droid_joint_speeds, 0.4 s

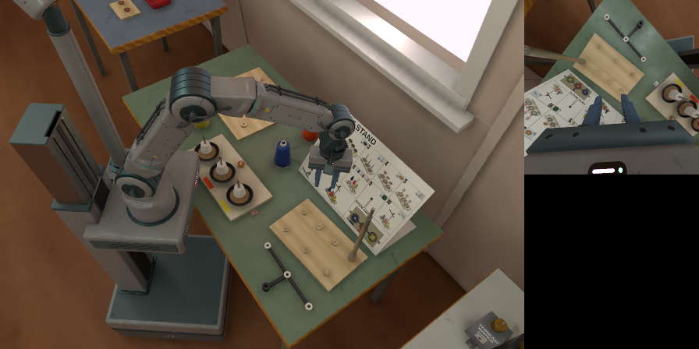R joints 7 26 15 91 -15 66 -72, 584 12 290, -1 -12 -99, -100 8 0, 34. Torso joints 497. Base. Camera 444 -636 1236, -4 58 -82, 100 6 0

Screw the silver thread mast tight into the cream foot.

[0.30, 0.26, 0.14, -0.72, 0.05, 0.38, -1.01, 0.69, 0.000, 0.000, 0.000, 0.000]
